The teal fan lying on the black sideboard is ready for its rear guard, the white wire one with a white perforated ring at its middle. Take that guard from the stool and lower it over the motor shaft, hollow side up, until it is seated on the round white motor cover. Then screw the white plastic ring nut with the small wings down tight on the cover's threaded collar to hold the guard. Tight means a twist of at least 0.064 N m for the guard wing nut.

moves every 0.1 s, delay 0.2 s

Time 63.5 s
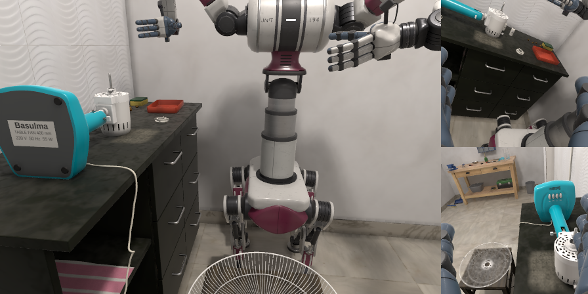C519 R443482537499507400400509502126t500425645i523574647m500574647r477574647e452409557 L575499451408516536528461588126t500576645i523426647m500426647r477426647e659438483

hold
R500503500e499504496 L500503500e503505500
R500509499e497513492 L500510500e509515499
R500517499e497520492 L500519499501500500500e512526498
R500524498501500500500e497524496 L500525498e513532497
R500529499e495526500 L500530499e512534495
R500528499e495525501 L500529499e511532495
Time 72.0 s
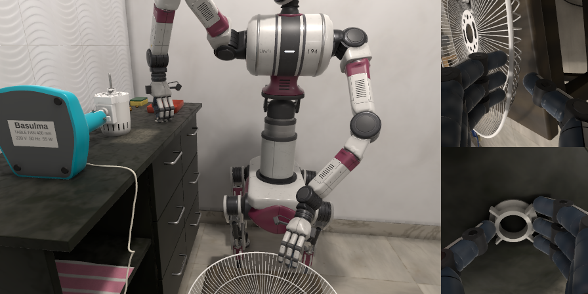C519 R438567541500600500562500421038t500471644i523527647m500527646r477527646e468445503 L556665441459563434532578554014t500517645i523485647m500485647r477485647e628567496

Rt500512497i500493498m500495499 Lt500495500i500506500m500506500r500506500
Ri500492498m500494499r500493498 Lt500495500i500506500m500506500r500506500
Rt500513497r500492498 Lt500495500i500506500m500506500r500506500
Rt500512497 Lt500495500r500500499
Rr500493499 Lt500495498i500502499m500503499r500504498
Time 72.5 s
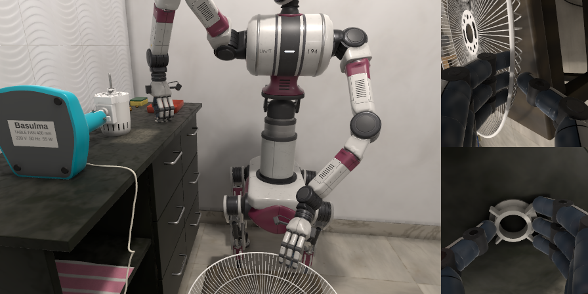C519 R438567541500600500562500421037t500472644i523527646m500526646r477526646e468445503 L556665441459563434533578554001t500511645i523493647m500492647r477491647e628567496

Rt500511497i500493498m500495499r500494499 Lt500487493i500506496m500507496r500508496
Lt500480488i500510494m500511494r500513494
Rt500510497 Lt500479487i500511494m500512493r500514494
R500499500t500510498i500494499 L500500500499500500500i500512495m500513494r500514494
R500489500500498500500 L500497500496500502500t500480489
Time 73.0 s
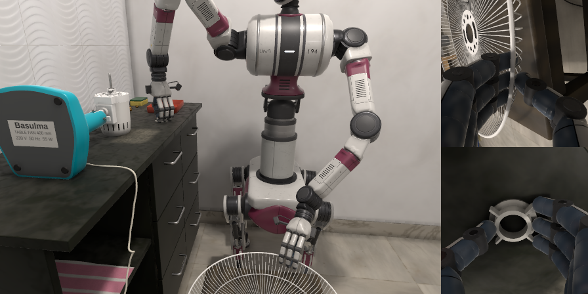C519 R438567541500600500562500421037t500472644i523527646m500526646r477526647e468445503 L556665441459563434533578554000t500508644i523495646m500494647r477492647e628567496

R500476501500497500500 L500494501494500504500r500514494
R499464502500495500500 L501492501492500505500
R497457504500493500500t500509498 L501491501491500506500e504506509
R495454507500492500500m500496500r500495499 L500491501491500506500e503506509
R494452509501491500500 L500491501491500505500e501505508
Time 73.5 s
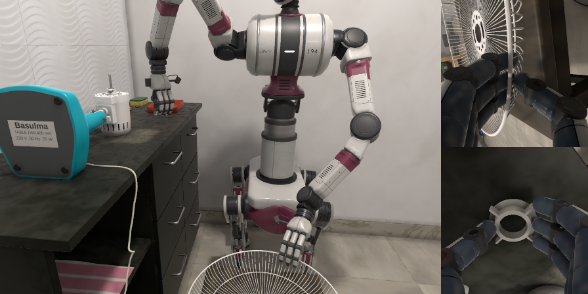C519 R438553542500600500567500426037t500472645i523527647m500526646r477526647e479439503 L556662441455552427527585545000t500508644i523494647m500494647r477493647e629568498

R491451512501489500500 L500491501491500505500
R489451515500488499500t500508498m500497499 L500490501491500506500
R488451517500487499500 L500491501491500506500
R488450518501487500500i500495499e509490510 L500491501491500506500t500481490i500514493m500515493r500515493
R488450518501487500500e505495505 L500490500490500506500
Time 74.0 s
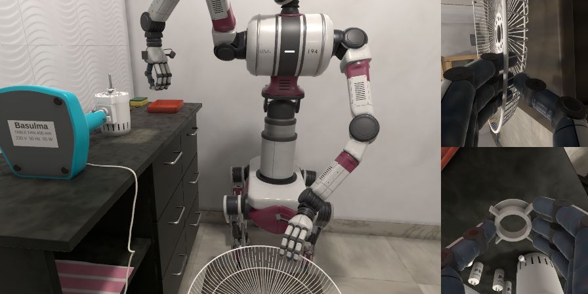C519 R434530547500600499579500439037t500472645i523527647m500526647r477527647e490431508 L556657441451538421520592533000t500507644i523493647m500493648r477492648e629571501

R488450517500487500500e499500500 L501485500490499506500
R488452517500488499500e494502499 L500471501491499505500i500517491m500517491r500516492
R489453517501488499500e491501501 L500458500493500504500
R491459515501489500500e489503500 L501454499
R492466512500491500500e491500503 L500459499
